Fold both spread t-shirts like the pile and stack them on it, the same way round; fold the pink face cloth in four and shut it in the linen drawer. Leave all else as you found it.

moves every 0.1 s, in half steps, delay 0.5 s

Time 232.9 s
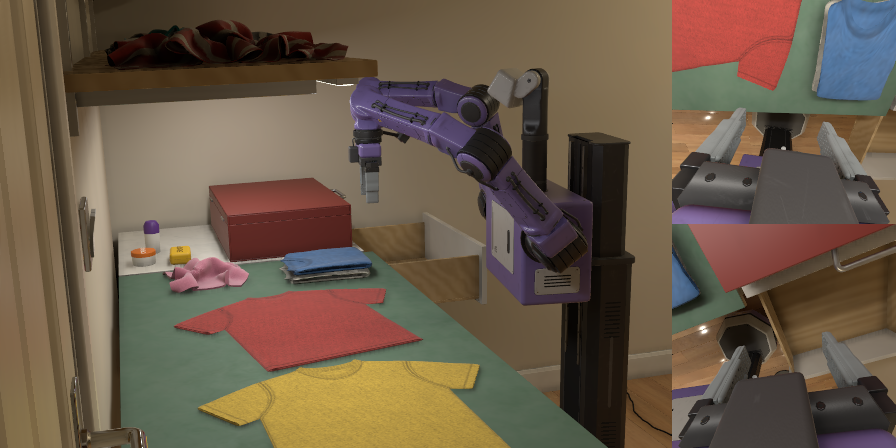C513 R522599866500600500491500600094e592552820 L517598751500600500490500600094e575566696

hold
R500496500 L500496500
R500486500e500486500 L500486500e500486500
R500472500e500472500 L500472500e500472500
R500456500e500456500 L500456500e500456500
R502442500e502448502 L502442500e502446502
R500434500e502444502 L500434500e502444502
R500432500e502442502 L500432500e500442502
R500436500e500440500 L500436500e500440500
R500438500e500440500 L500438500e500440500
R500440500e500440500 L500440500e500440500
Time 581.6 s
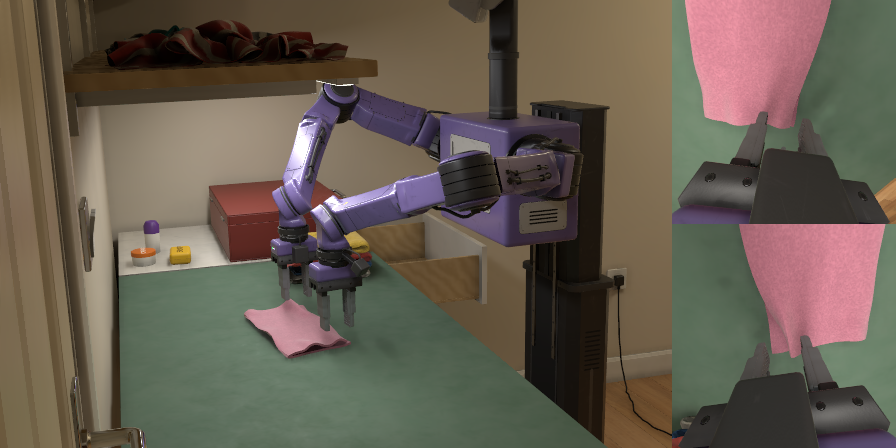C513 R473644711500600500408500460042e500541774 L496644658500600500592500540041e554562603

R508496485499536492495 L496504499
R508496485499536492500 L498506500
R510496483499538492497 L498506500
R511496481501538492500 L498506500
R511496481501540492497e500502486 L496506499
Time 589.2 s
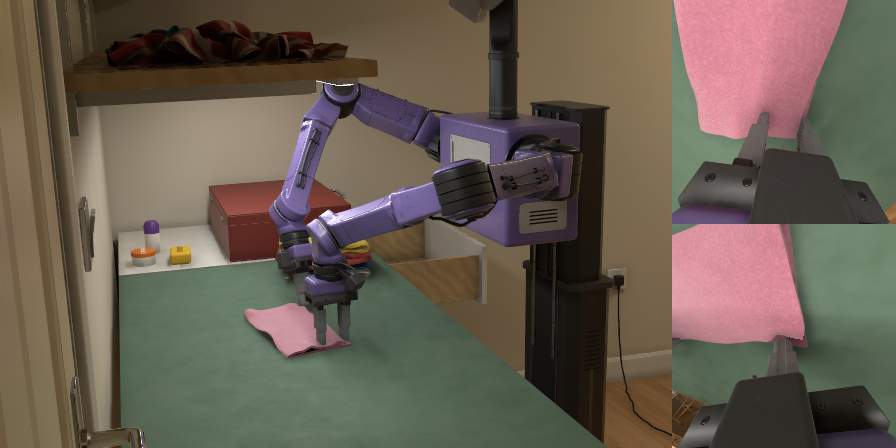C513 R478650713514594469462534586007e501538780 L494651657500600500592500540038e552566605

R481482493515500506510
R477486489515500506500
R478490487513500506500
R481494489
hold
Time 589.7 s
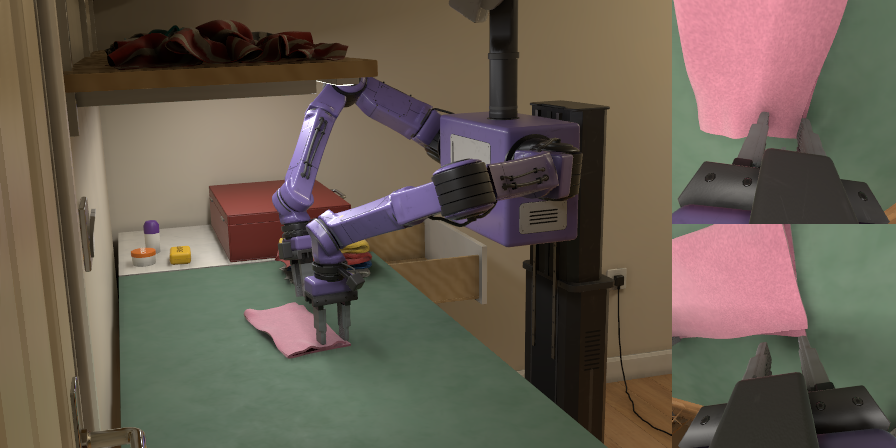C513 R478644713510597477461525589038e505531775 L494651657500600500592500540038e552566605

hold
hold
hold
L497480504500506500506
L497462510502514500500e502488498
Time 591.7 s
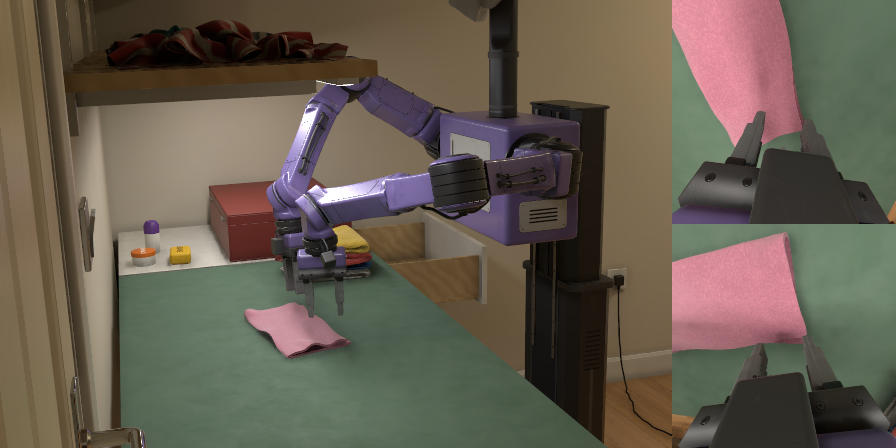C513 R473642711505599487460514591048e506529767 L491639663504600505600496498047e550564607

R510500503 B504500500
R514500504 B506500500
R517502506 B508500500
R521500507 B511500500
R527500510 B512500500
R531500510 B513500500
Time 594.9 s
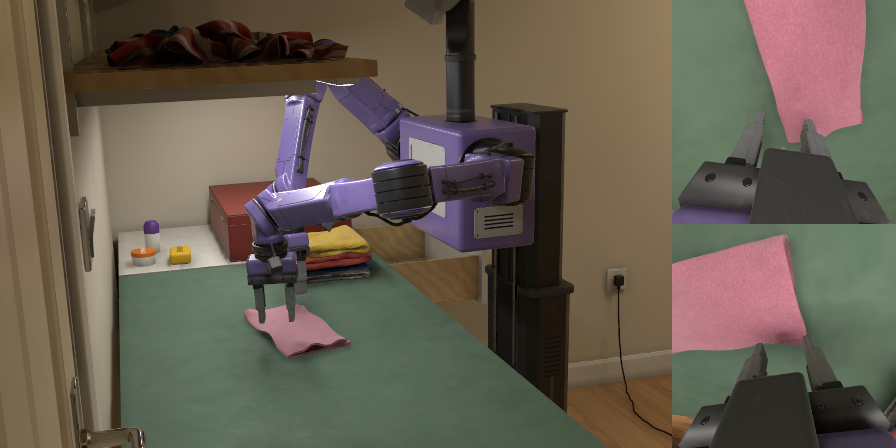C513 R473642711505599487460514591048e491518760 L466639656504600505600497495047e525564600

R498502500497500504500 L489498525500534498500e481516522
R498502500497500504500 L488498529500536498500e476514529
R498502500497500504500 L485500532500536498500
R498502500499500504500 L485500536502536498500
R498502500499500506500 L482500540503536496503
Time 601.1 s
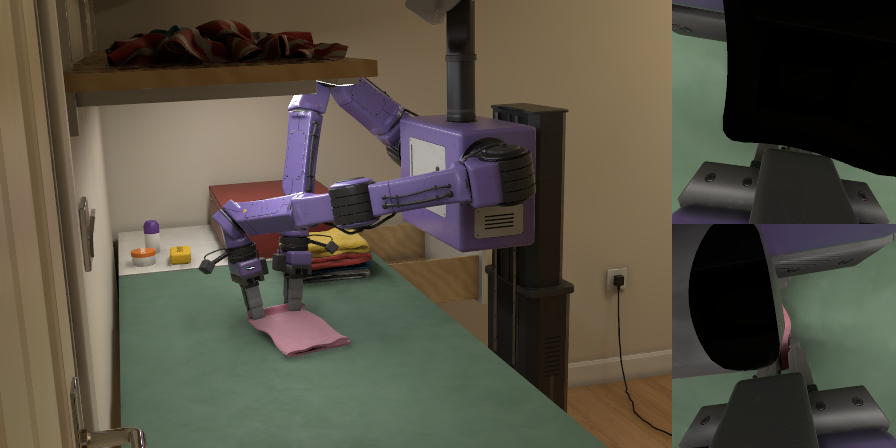C513 R470652709493598482458514590013e492521748 L452652699518598493538487409013e506580653

R503504490 L502506488500500500495
hold
hold
hold
hold
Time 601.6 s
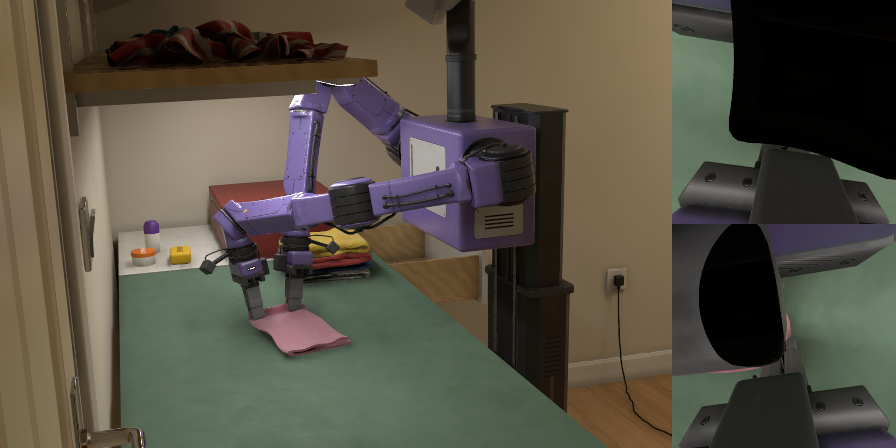C513 R471651708492598482458514590008e492521747 L452652699518598493538487409010e506580651

hold
Re493504505
Re488506514
Re481510524
Re477512531
Re472516539
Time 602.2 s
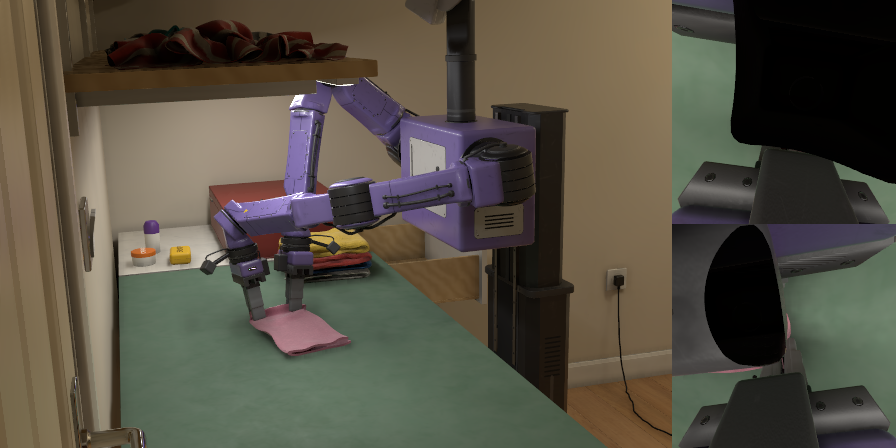C513 R471651708492598482458514590008e493521746 L452652698518598493538487409009e506580650

Re469522548
Re463530560
Re458540573
Re454552584
Re453564594
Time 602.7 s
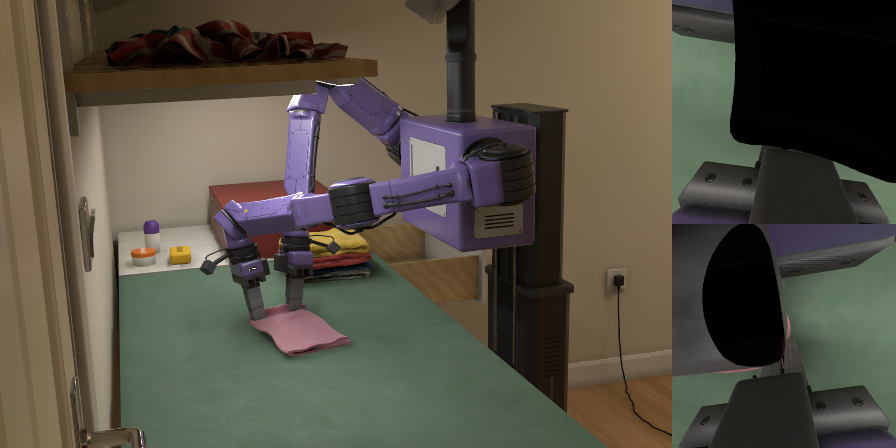C513 R471651707493598482458514590008e489522751 L452652698518598493538487409009e506580650

Re454578599
Re460588599
R498504498e466600596
Re473610589
Re482610586
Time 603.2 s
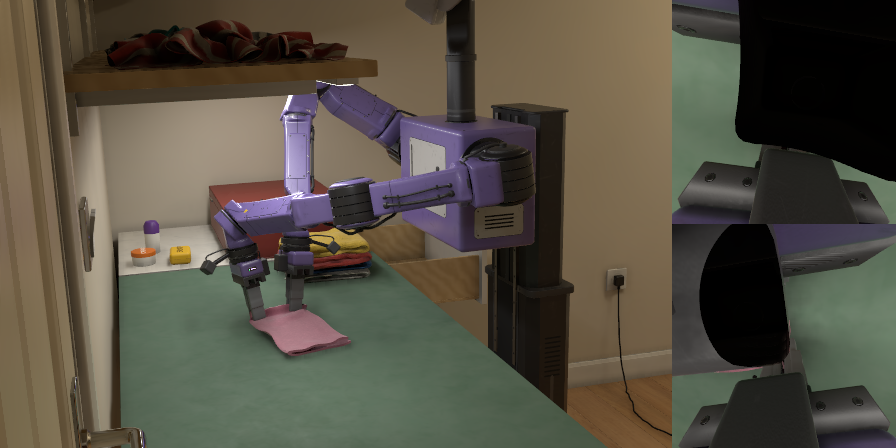C513 R471651707493598482458514590008e482530766 L452652698518598493538487409009e506580650

Re490614573
Re497610564
R498504500500502500500e504606559 L499504494
R499494496e505572537 L501494490
R501482492502502500500e502530514 L502480486
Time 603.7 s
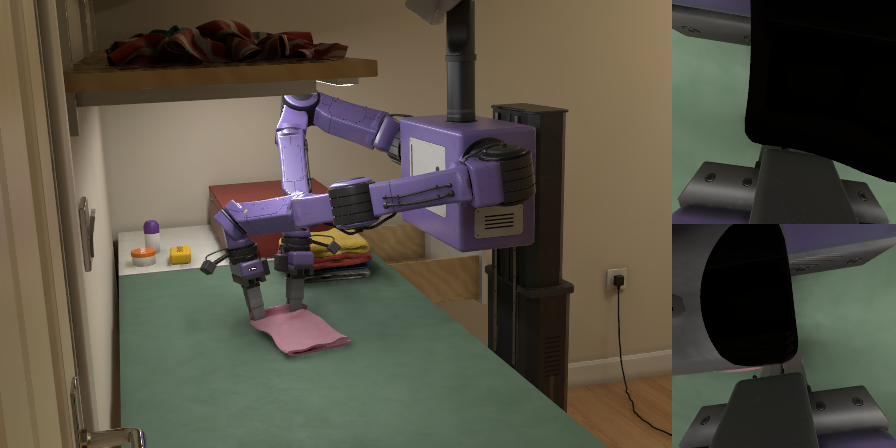C513 R472651707493598482458514590007e476544781 L452652698518598493538487409009e506580650

R504470486504502503500 L502468484502500500500
R508462483 L504458482504500501500
R511458481504502503500 L507454481
R511456479504502501500 L507454479504500501500
R511458475506502501500 L508456475506500501500
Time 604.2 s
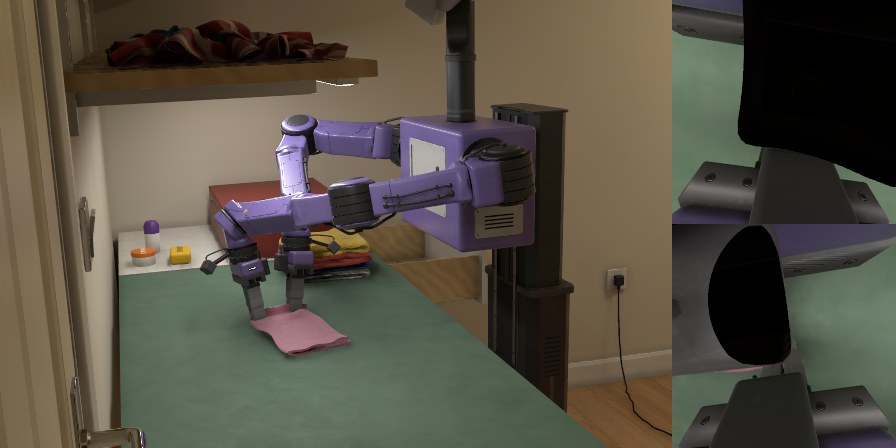C513 R471651707493598482458514590007e475564794 L453652698518598493538487409009e506580650

R514460472508500501500 L510456471506498503500
R517460468508500503500 L513456465508498503500
R517460464508500503500e493472451 L515456462508498503500
R520462460508502503500e494472445 L516460458508500503500e520484432
R520468458510502503500e492476438 L516462456508500503500
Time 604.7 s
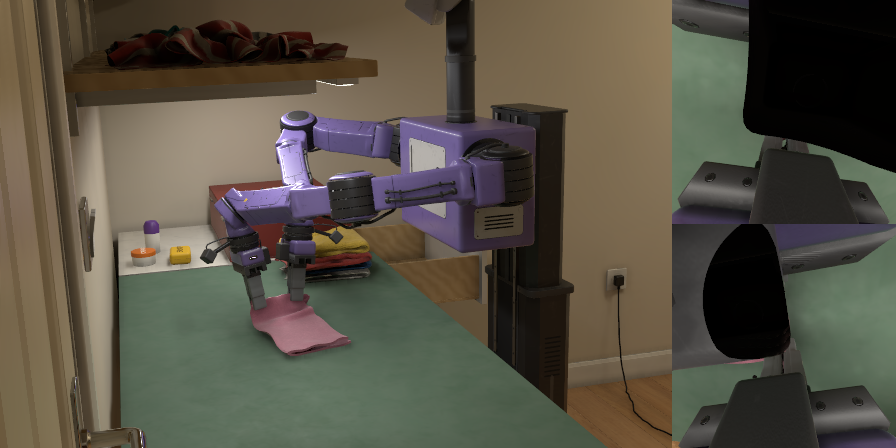C513 R473643703491598484459511591007e474561791 L454644694517598495539489408009e506575643

R520472456510502503500e495474433 L518468454510500503500
R523474453510502503500 L519470452510498503500
R523476451510502503500 L521472448509498505500
R525478449512502504500 L522474446509498505500
R523484449512502504500 L522480446511498506500
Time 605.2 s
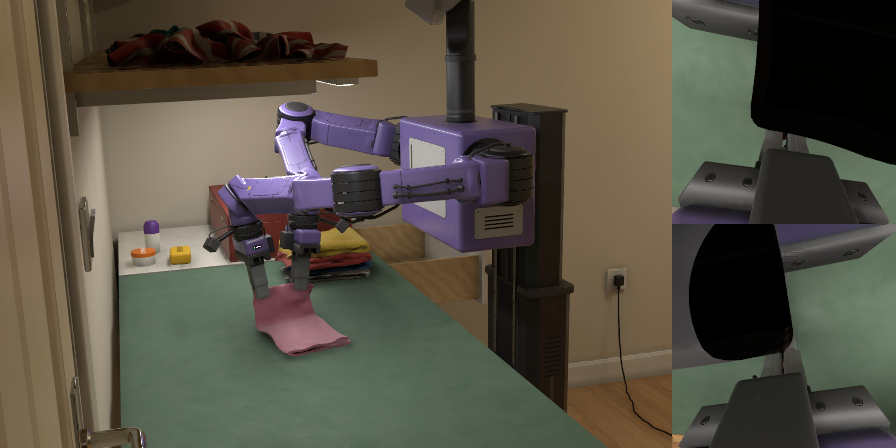C513 R476635697489599489459506591007e473555783 L457636687515599500540494408009e508570631

R525492449512500504500e509486420 L522486444512498504500e540506433
R526498447510502503500e511492421 L522494444512500504500
R526504447509500505500e513498419 L524500445509500505500
R526508447511502506500e518498416 L524506445509498505500
R525512449511502506500e519502420 L522510444509498505500
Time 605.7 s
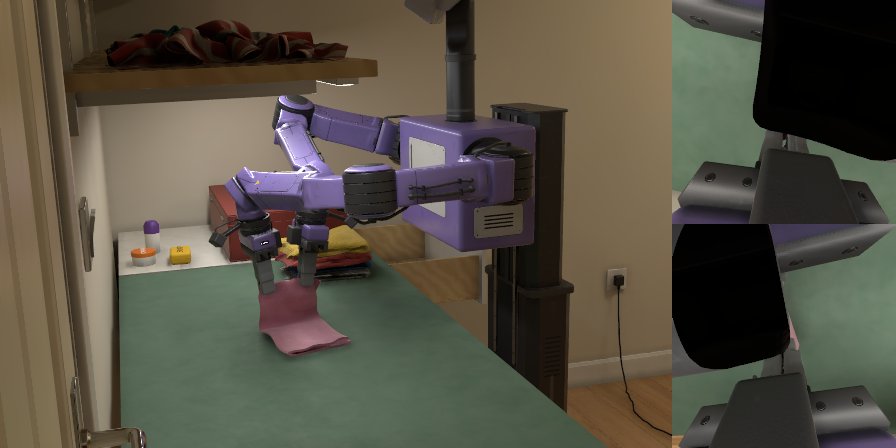C513 R480630686486599497461497592007e473548766 L461630677512599507541502409009e515568614

R525516451512502504500 L521514448511498506500
R522520455510502503500 L519518450511498506500
R520526456510502503500 L518524454509498505500
R520530460510500503500 L516528456509500505500
R517534464510500503500e523524439 L515532462509500505500
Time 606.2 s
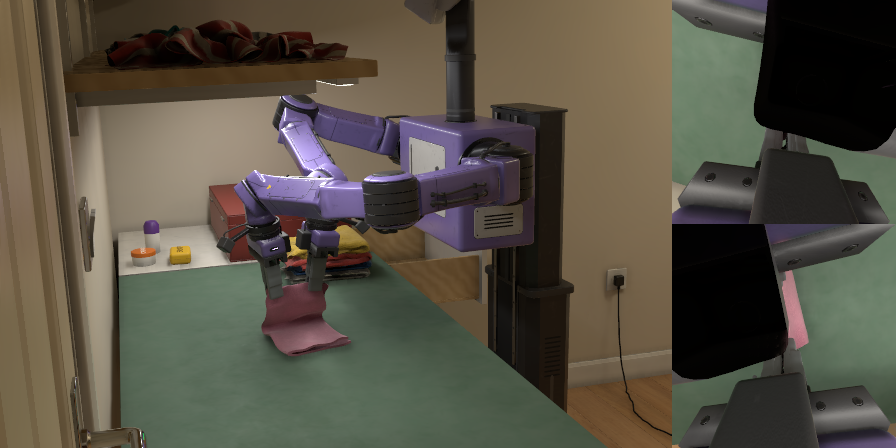C513 R484630677483599503462490592007e475547753 L465630667509599514541509409009e521570604

R517538468508502503500e517536448 L513534463509498505500
R514540472508502503500e515542454 L512536469507498505500
R511540475508502503500e516538458 L510538473508498503500
R511542479508500503500e518534460 L507538477508500503500
R508542483508500503500e517534464 L507538481508500503500
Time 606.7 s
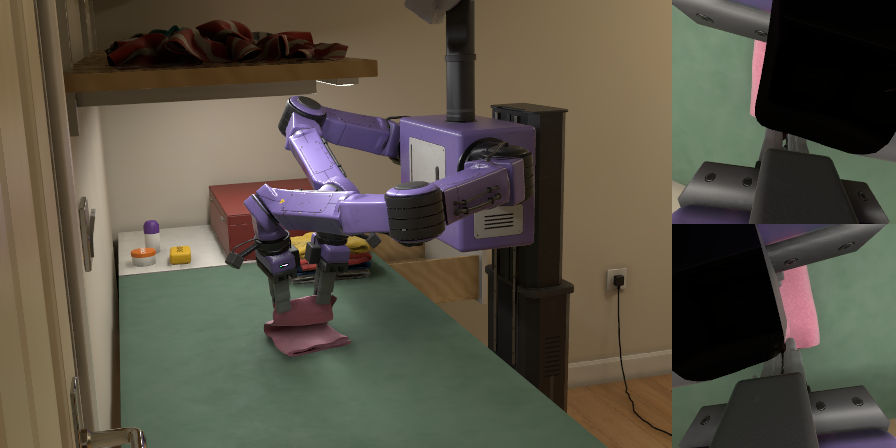C513 R489635667480597511463482591007e480549736 L470636658506597522542517411009e532574594

R506532489 L504530486
hold
hold
L498502498500500502500
hold
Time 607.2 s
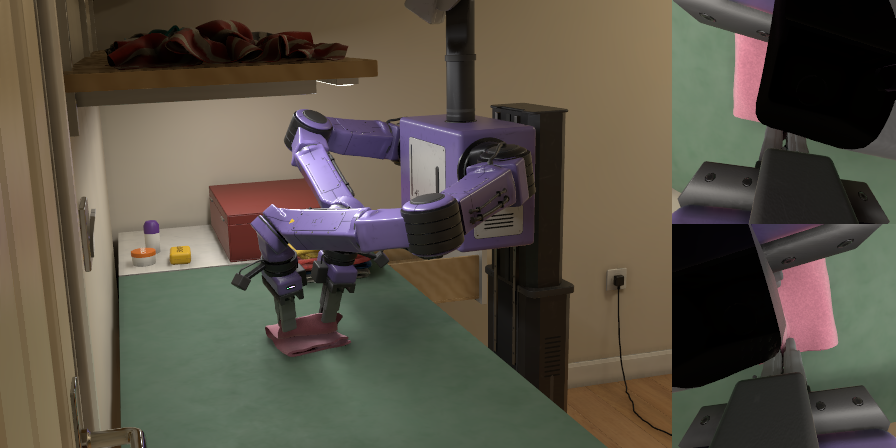C513 R491642662479596516464477590007e483555728 L472642653504596527542523412009e537578590

hold
R501506504502502500500 L498502502502498502500
R501510508502502500515 L497504506501498504513
R503510505 L498504502
R505506497500500500517 L503502496500500502524
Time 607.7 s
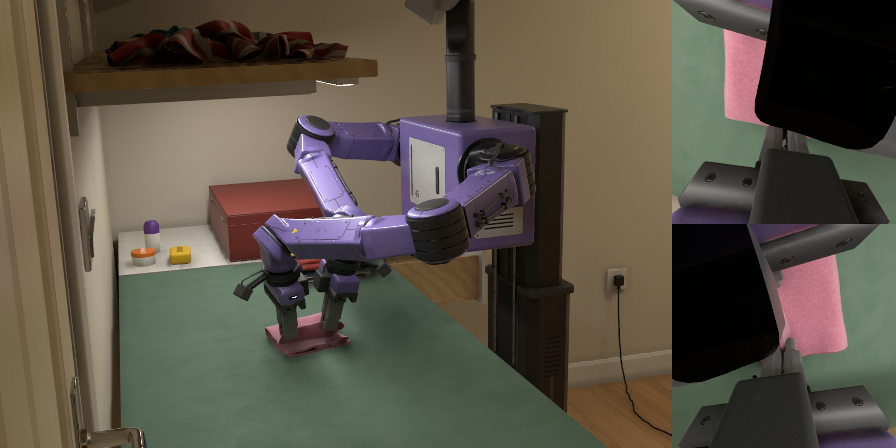C513 R491645661478596518464475590007e484558725 L472646652503596528542525413009e539580589

R506502489 L506500489
R506500485496500499510 L508498483496500497510
R508498483494500497500 L509496481494500497500
R506496483490498497500 L508496483492502497500
L506498489492502497500
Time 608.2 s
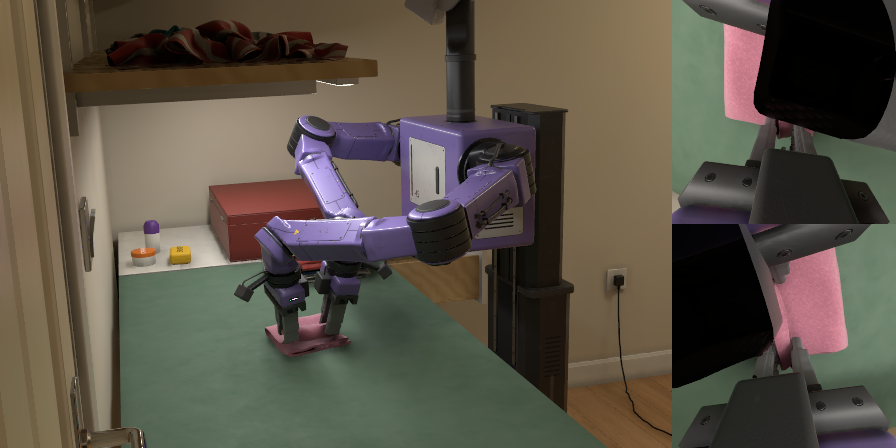C513 R492647662478596519465474590036e485559725 L472646652501596529542526413036e540580589

hold
hold
hold
hold
R506504489489498494500 L505504493491502495500e489500507
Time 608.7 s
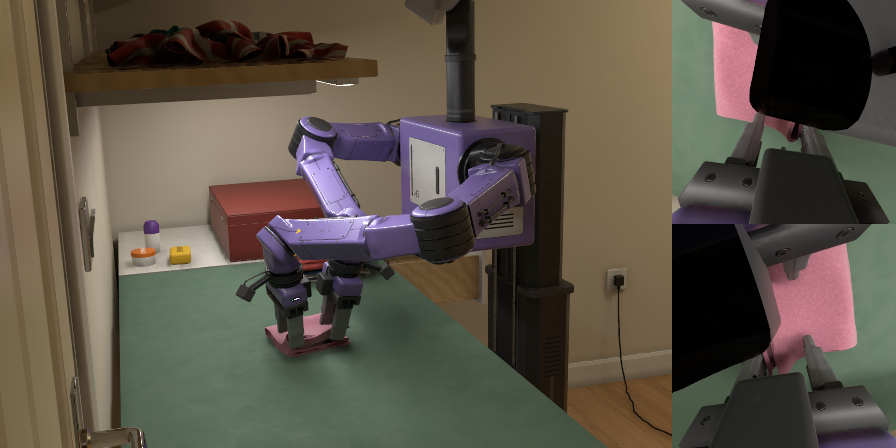C513 R493646659479596515464478591049e485559724 L473646649503596526542523412048e541579588

R511508477477496489500 L509508481479504489500e480494511
R515508468472496486500 L514510474472504486500e476492515
R515506466470496486500 L515508468470504486500
R517502464471496488500e483522522 L517504466471504488500
R517500464475496490500e485526520 L517500464475504489500
R515496466479498491500e490522513 L515496464479504491500
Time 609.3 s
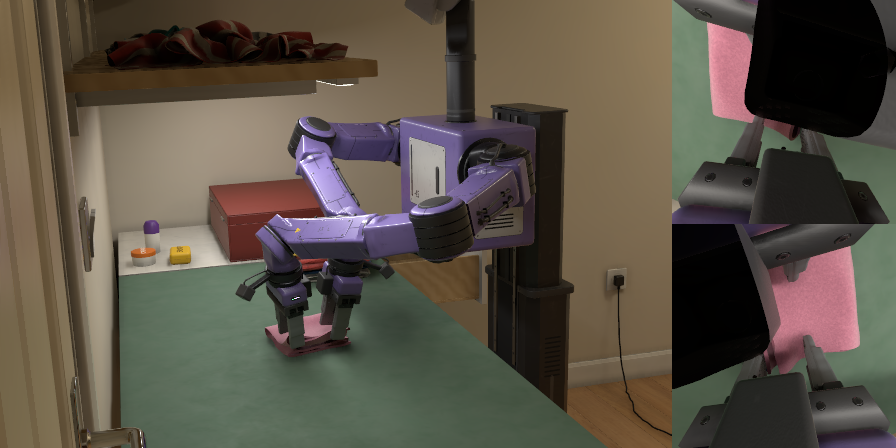C513 R493647657480597511463482591049e484560726 L474646648505597522542518411048e539579589

R513492467485498494500 L514492470485502492500
R509484477489498494500 L509482477491502495500
R506470489 L506470489494502497503
R497452510 L497452510
R488440527e485464532 L488440527
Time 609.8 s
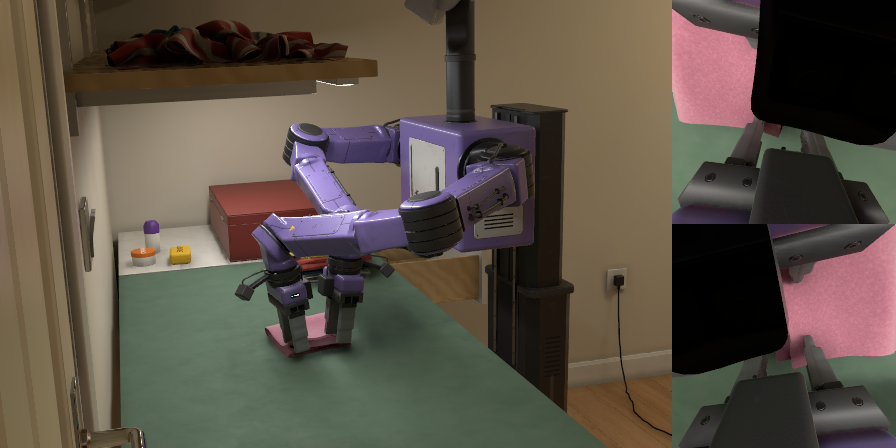C513 R496648651488599494460501592049e481563730 L477647642513599505540499408048e536577591

R486450526 L488450529500500500500
hold
R497488508 L497488506
hold
hold
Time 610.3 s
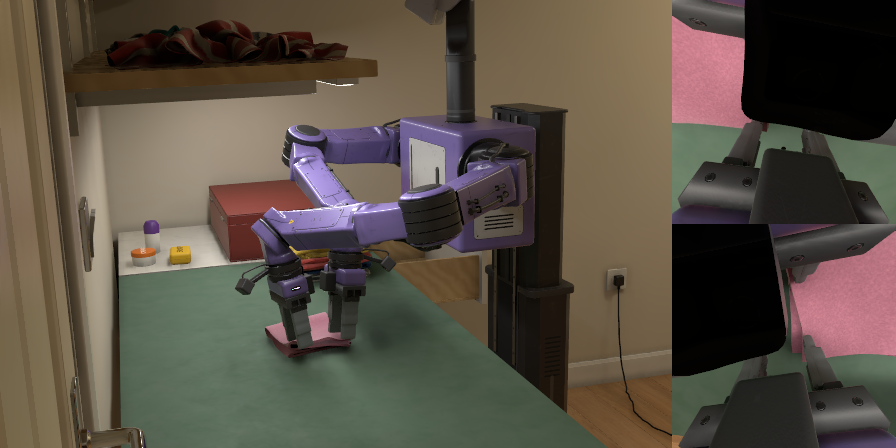C513 R497642648491599486459509591049e479561733 L478642638516599498539492408051e535572591

hold
hold
hold
R497498506 L505490493500492502500
R492496511500500498500 L508482485501484504500
